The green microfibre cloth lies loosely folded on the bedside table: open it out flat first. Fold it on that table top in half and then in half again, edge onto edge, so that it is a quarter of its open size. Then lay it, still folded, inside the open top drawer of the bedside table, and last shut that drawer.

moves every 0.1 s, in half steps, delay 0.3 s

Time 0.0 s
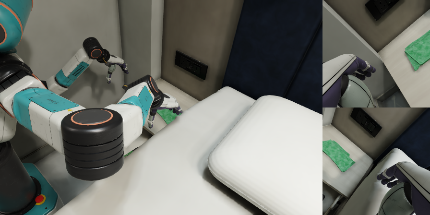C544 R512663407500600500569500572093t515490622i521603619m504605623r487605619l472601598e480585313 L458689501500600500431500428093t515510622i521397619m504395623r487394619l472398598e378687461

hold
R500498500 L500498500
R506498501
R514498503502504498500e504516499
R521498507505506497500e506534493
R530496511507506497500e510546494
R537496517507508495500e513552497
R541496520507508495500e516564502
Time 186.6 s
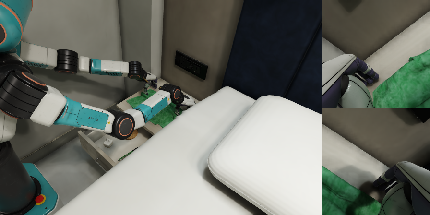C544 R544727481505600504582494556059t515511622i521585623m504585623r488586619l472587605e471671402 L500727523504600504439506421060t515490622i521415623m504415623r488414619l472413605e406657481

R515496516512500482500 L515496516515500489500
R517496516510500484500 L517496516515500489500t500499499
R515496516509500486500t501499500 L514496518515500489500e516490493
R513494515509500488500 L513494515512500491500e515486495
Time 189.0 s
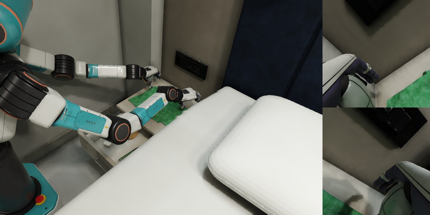C544 R551718487528594520577465553060t515510622i521585623m504585623r488586619l472587605e468674400 L505717530521594527442534426061t515490622i521415623m504415623r488414619l472413605e403664477

hold
hold
R493494494499502504500 L495494495498500502500
R485490486496504507500 L489488487495500505500
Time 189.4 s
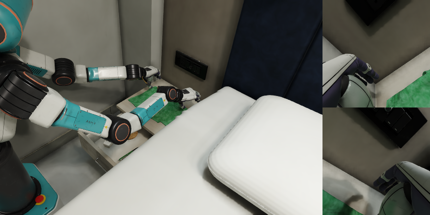C544 R551718487529594520577465553060t515510622i521585623m504585623r488586619l472587605e468674400 L505717530521594527442534426061t515490622i521415623m504415623r488414619l472413605e403665474

R476484478494506509500e499512477 L479482475492500506500e471516518
R468478470493508513500 L472478463488500509500e462516530
R461474464490508516500 L465476455485500513500e464516523
R457472462490510518500 L464472451483502512500
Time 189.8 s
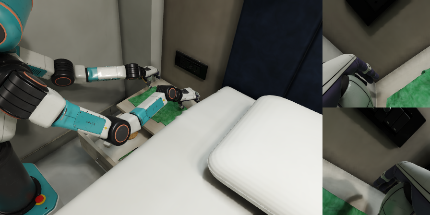C544 R548716485525595517580469552060t515510622i521585623m504585623r488586619l472587605e468676397 L503716527519595525442531425060t515490622i521415623m504415623r488414619l472413605e400668475

R456470461489510520500 L462472450483502512500
R456472461489510520500 L462472452482502514500
R459472462490510518500 L465474455482500514500
R462476467490508516500 L468476460485500511500
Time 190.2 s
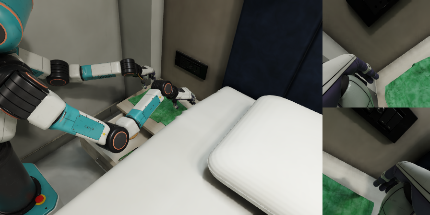C544 R539711477515598509586483548060t515510622i521585623m504585623r488586619l472587605e466679392 L496711517511598514439517423060t515490622i521415623m504415623r488414619l472413605e392672478

R472484477493506513500 L478482470490502508500
R483488486496504507500 L486488482492502506500
R494494492497502503500 L494494490
hold
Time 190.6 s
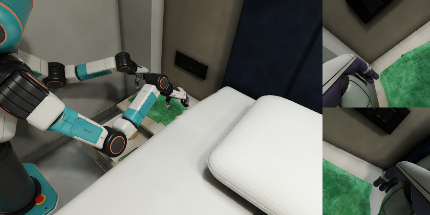C544 R531706470503600502590496543060t515510622i521585623m504585623r488586619l472587605e465680390 L489706508503600503438504422060t515490622i521415623m504415623r488414619l472413605e390674478

R500498500
hold
R500498500 L500500500
R503506503500498500500 L504506501
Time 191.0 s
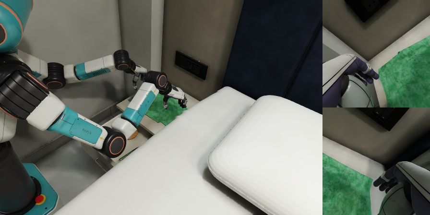C544 R528705468500600500591500541060t515510622i521585623m504585623r488586619l472587605e464681390 L487705506500600500437500422060t515490622i521415623m504415623r488414619l472413605e390674478

R505514505500492500500 L509512504
R510524510500486500500 L517524506500504500500
R512532517500480498500 L523534509502506500500
R516540520500476498500 L526540510502506500500
R516544520502476500500 L530542511500506498500
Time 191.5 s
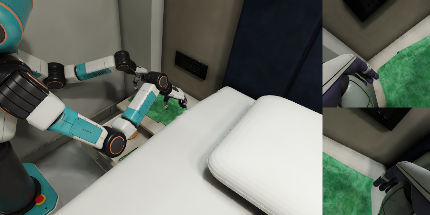C544 R529707469500600500590500544060t515510622i521585623m504585623r488586619l472587605e465680390 L488706506500600500437500422060t515490622i521415623m504415623r488414619l472413605e391673477

R516542520502478500500 L529542509500506498500e521478507
R514538518500478498500 L527536508500506498500e519474515
R511526513500484498500 L519526508500504498500e516478510
R506518508502490500500 L511518505e511486505
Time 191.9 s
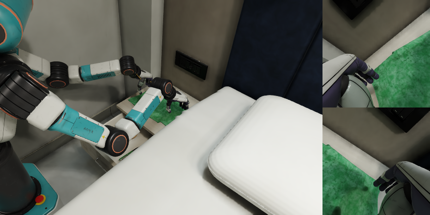C544 R532715473500600500581500558060t515510622i521585623m504585623r488586619l472587605e467679390 L494715508500600500434500425060t515490622i521415623m504415623r488414619l472413605e395671476

hold
R500500500 L502500500
hold
hold
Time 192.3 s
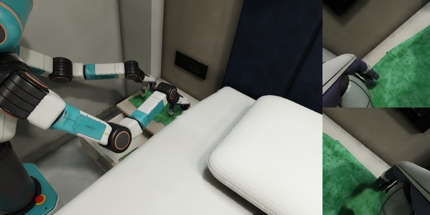C544 R535722476500600501573499568060t515510622i521585623m504585623r488586619l472587605e469676392 L498722510501600500431501427060t515490622i521415623m504415623r488414619l472413605e399666478

R502506502 L502504502
R503512505 L503512505e507490504
R503518505 L505518503e509488506
R503520505 L503520505e508490502
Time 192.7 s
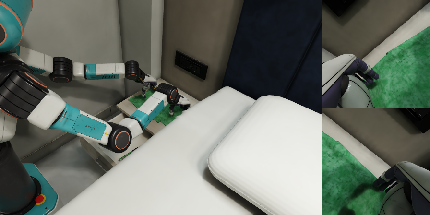C544 R535722476500600501573499568060t515510622i521585623m504585623r488586619l472587605e469676392 L498722510501600500431501427060t515490622i521415623m504415623r488414619l472413605e399666478

R502520502 L502520502500502500500e506494499
R500512500 L500512502e503494503
R500506500 L500506500e502496502
hold
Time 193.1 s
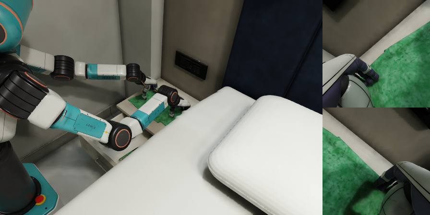C544 R536727477500600501573499568060t515510622i521585623m504585623r488586619l472587605e469676394 L499727511501600500431501428060t515490622i521415623m504415623r488414619l472413605e402663479

Rt499500500
hold
Rt499501500m500498500r500498500l500499500 Lt500497500i500501500m500502500r500502500l500502500
Rt500504500i500497500m500495500r500495500l500496501 Lt500494500i500505500m500505500r500505500l500505501
Rr500495500 Ll500503501
Rt500504500m500495500r500495500l500499500 Li500504500m500505500r500505500l500499500
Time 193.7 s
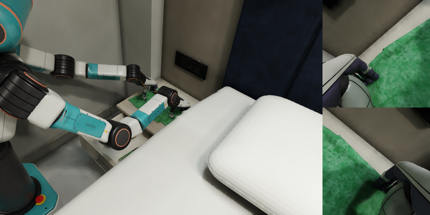C544 R536728477500600501573499568060t515510622i521585623m504585623r488586619l472587605e469676394 L499728511501600500431501428060t515490622i521415623m504415623r488414619l472413605e402663479

Rt500504500i500498500m500495500r500495500l500499500 Li500504500m500505500r500505500l500499500
Ri500498500m500495500r500495500 L500500500i500505500m500505500r500505500l500503501
Rt500503500i500498500m500494500r500495500l500502500 Lt500498500m500505500r500505500
Rt500504500i500498500m500494500r500495500 Lt500497500i500505500m500505500r500505500l500505501
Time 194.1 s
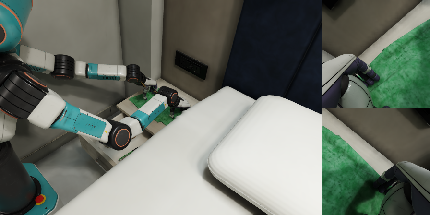C544 R536728477500600501573499568053t515513622i521582623m504579623r488579619l472584606e469676394 L499728511501600500431501428050t515486622i521421623m504421623r488421619l472415606e402663479

Rt500504500i500498500m500494500r500495500l500501500 Lt500496500i500505500m500505500r500505500l500505501
Rt500504500m500494500r500495500l500497501 Lt500496500i500506500m500505500r500505500
Rt500504500i500498500m500494500r500495500l500496501 Lt500496500i500506500m500505500r500505500l500503501
Rt500504500i500498500m500494500r500495500l500496501 Lt500495500i500506500m500505500r500505500l500505501
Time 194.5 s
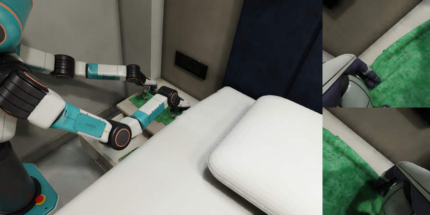C544 R536728477500600501573499568047t515515622i521580623m504574623r488574619l472585605e469676394 L499728511501600500431501428044t515484622i521426623m504426623r488426619l472420607e402663479

Rm500494500r500495500l500495501 Lt500494500i500506500m500505500r500505500l500505500
Rt500504500i500496500m500494500r500495500 Lt500494500i500506500m500505500r500505500l500505500
Rt500505500i500493500m500494500r500495500l500496501 Lt500494500i500506499m500505500r500505500l500504500
Rt500505500i500492500m500494500r500495500l500495501 Lt500494500i500505499m500505500r500505500l500506500
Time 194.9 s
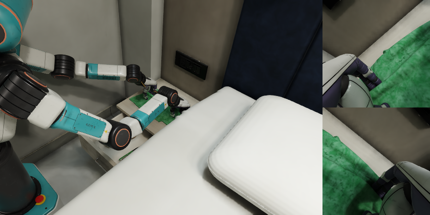C544 R536728477500600501573499568039t515518622i521578623m504567623r488568619l472581607e469676394 L499728511501600500431501428033t515481622i521433623m504432623r488432619l472425608e402663479

Rt500505500i500492500m500494500r500495500l500495501 Lt500494499i500504499m500505500r500505500l500507500
Rt500505500i500492500m500494500r500495500l500495500 Lt500493500i500501500m500505500r500505500
Rt500505500i500492499m500494500r500495500l500496500 Lt500494500m500505500r500505500l500505500
Rt500505500i500493499m500494500r500495500l500496500 Lt500495500m500505500r500505500l500504500
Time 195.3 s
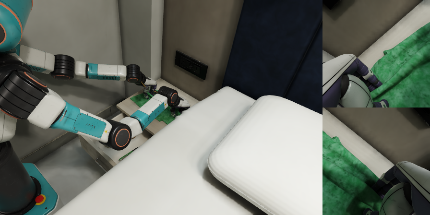C544 R536728477500600501573499568027t515522622i521570623m504560623r488561619l472575608e469676394 L499728511501600500431501428020t515475623i521440622m504438623r488439619l472432608e402663479

Rt500505500i500495499m500494500r500495500l500494500 Lt500494500i500502500m500505500r500505500l500504500
Rt500506500m500494500r500495500l501494500 Lt500494500i500504499m500505500r500505500l500504500
Rt500506500i500498500r500495500l501495500 Lt500494500i500504499m500505500r500505500l500504500
Rt500506500r500495500l500495500 Lt500494500i500504499m500505500r500505500l500504500
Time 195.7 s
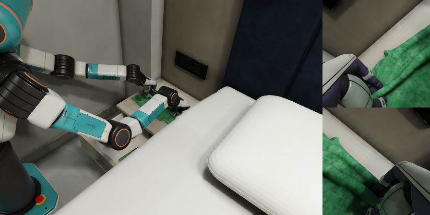C544 R536728477500600501573499568013t515528622i521560622m504551623r488555619l472569608e469676394 L499728511501600500431501428010t515468622i521441622m504445623r488445620l472439608e402663479

Rt500506500r500496500l500495500 Lt500493499m500505499r500504500l500505499
Rt500506500i500498500l500495500 Lt500493499m500504499l500505499
Rt500507500i500495499l500495500 Li500503499
Rt499508499l500494499 Lt500497499i500504499l500501500
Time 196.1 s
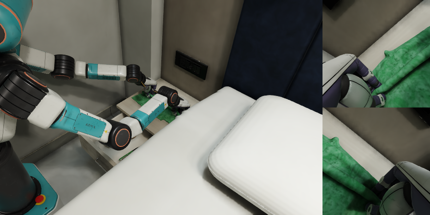C544 R536728477500600501573499568005t515533622i521559622m504548623r488549620l472562608e469676394 L499727511501600500431501428001t515463623i521445621m504449624r488451620l472444607e402663479

Rt499503499i500495499l500494499
Ri500495499 Ll500501500
Rl500499500 Li500504499l500504499
Ri500495498l500499500 Li500504499
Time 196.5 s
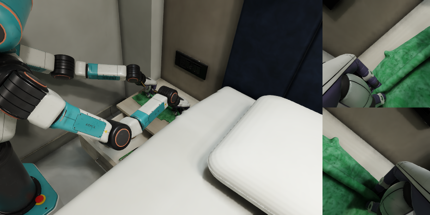C544 R536727477500600501573499568001t515536623i521554621m504549624r488548619l472555607e469676394 L499727511501600500431501428000t515463623i521446621m504449624r488452620l473447607e402663479

Rt500509497i499498499m500497498l500496499
Rt501513496i499496499m500496498 Li500504499
Rt501517494i499494498m501495497 Lt500491497i500502499
Lt501487495i499504498m500505497
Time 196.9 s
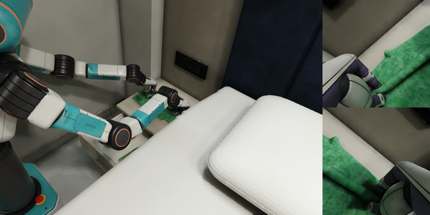C544 R536727478500600501573499568000t515535623i522552620m504549624r488548619l472553607e469676394 L499727511501600500431501428000t515463623i521447620m504449624r488452620l473450606e402663479

Lt501483493i499506497m500506497
Li499507498
hold
hold
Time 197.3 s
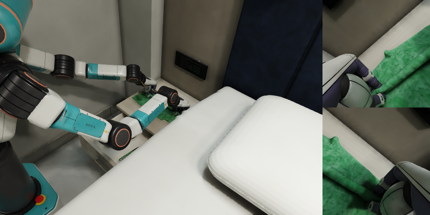C544 R536727477500600501573499568000t515537623i521552620m504549624r488548619l472549606e469676394 L499727511501600500431501428000t515462623i521447621m504450624r488452620l473451606e402663479

hold
hold
R500494500 L500492500
R500484500 L500482500e495496513
R502466500 L500466500e490490524
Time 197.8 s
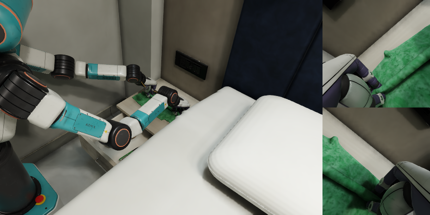C544 R536727477500600501573499568000t515537623i521552620m504549624r488548619l472549606e469676394 L499727511501600500431501428000t515462623i521447621m503450623r488452620l473451606e402663479

R503452503 L500452500e490488524
R507446506 L500444500500498500500e491488521
R508444508 L500442498
R509442512 L498442500500496500500
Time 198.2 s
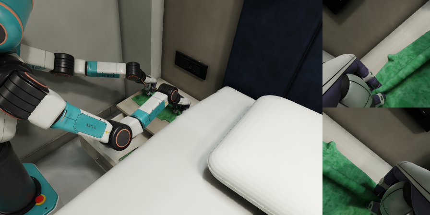C544 R536723478500600501573499568000t515537623i521552620m504549624r488548619l472549606e470676394 L499722511501600501431501428000t515462623i521447621m503450623r488452620l473451606e401662482

R511440515 L498440500
R511440517500498498500 L500442500500496500500
R511446515 L500446500502494500500
R508460512500500500500 L498460498
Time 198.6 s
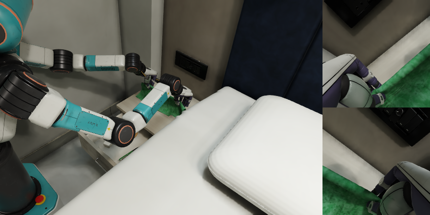C544 R538710480500600501573499568000t515537623i521552620m504549624r488548619l472549606e472673396 L499710511501600501432501426000t515462623i521447621m503450623r488452620l473451606e399660486

R505474507 L498474500500498500500
R503486505 L500488502
L500494500
hold
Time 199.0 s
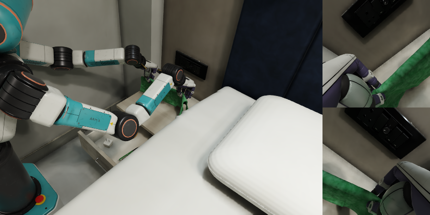C544 R540700483501600501573498569000t515537623i521552620m504549624r488548619l472549606e476668400 L499699511501600501435502424000t515462623i521447621m503450623r488452620l473451606e399657488

hold
hold
hold
hold
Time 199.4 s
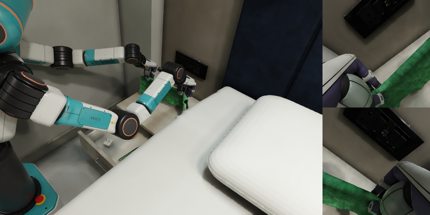C544 R541699483501600501573498569000t515537623i521552620m504549624r488548619l472549606e476667400 L499699511501600501435502424000t515462623i521447621m503450623r488452620l473451606e399657488

Re485506513
Re475510521
hold
hold
